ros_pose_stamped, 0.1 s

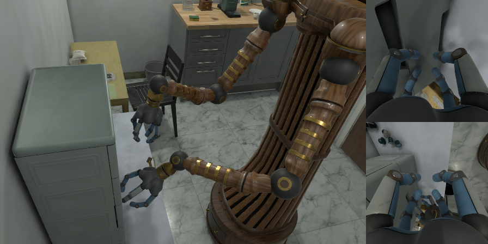R 746 -49 977, 27 6 -96, -64 76 -13, 50, tips 0 -35 179, 34 0 178, 0 34 178, -34 0 178. L 850 192 859, 77 0 -64, -45 -71 -54, 52, tips 0 35 179, 37 0 179, 0 -37 179, -34 0 179. Camera 894 948 1909, -25 -73 -64, -96 27 7
right_pose: {position: {x: 0.7465, y: -0.0495, z: 0.9773}, orientation: {x: -0.346, y: 0.928, z: -0.017, w: 0.137}}
right_gripper: {position: 0.0496}
right_thumb: {thumb_x: 0.0000, thumb_y: -0.0352, thumb_z: 0.1789}
right_index: {index_x: 0.0339, index_y: -0.0004, index_z: 0.1783}
right_middle: {middle_x: -0.0004, middle_y: 0.0340, middle_z: 0.1784}
right_ring: {ring_x: -0.0343, ring_y: 0.0002, ring_z: 0.1784}
left_pose: {position: {x: 0.8503, y: 0.1918, z: 0.8587}, orientation: {x: -0.836, y: 0.348, z: -0.392, w: 0.162}}
left_gripper: {position: 0.0519}
left_thumb: {thumb_x: 0.0000, thumb_y: 0.0347, thumb_z: 0.1788}
left_index: {index_x: 0.0374, index_y: -0.0004, index_z: 0.1790}
left_middle: {middle_x: 0.0004, middle_y: -0.0368, middle_z: 0.1791}
left_ring: {ring_x: -0.0338, ring_y: -0.0001, ring_z: 0.1787}

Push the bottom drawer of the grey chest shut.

right_pose: {position: {x: 0.7463, y: -0.0495, z: 0.9773}, orientation: {x: -0.346, y: 0.928, z: -0.017, w: 0.137}}
right_gripper: {position: 0.0808}
right_thumb: {thumb_x: 0.0000, thumb_y: -0.0522, thumb_z: 0.1789}
right_index: {index_x: 0.0529, index_y: -0.0004, index_z: 0.1793}
right_middle: {middle_x: -0.0004, middle_y: 0.0530, middle_z: 0.1794}
right_ring: {ring_x: -0.0523, ring_y: 0.0002, ring_z: 0.1794}
left_pose: {position: {x: 0.8287, y: 0.1918, z: 0.8703}, orientation: {x: -0.836, y: 0.348, z: -0.392, w: 0.162}}
left_gripper: {position: 0.0967}
left_thumb: {thumb_x: 0.0000, thumb_y: 0.0527, thumb_z: 0.1788}
left_index: {index_x: 0.0694, index_y: -0.0024, index_z: 0.1770}
left_middle: {middle_x: 0.0024, middle_y: -0.0698, middle_z: 0.1771}
left_ring: {ring_x: -0.0528, ring_y: -0.0001, ring_z: 0.1787}
